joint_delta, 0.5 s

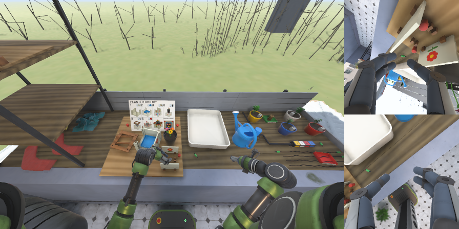R joints 48 -13 138 50 -106 91, 371 -390 255, 37 -18 -91, -55 -83 -6, 50, tips 0 -34 145, 12 33 146, -12 33 146. L joints -16 -12 119 2 -67 -121, 446 30 160, 7 -63 -77, 87 42 -26, 22, tips 0 20 145, 12 -19 147, -12 -19 147. Torso joints 840. Base. Head 0 46. Camera 113 -1 928, 70 0 -72, 0 -100 0

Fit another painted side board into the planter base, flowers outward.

R500500500500500500501t500500500i500500500m500500500 L414503478465556221499t500501500i500500500m500500500 B500500500
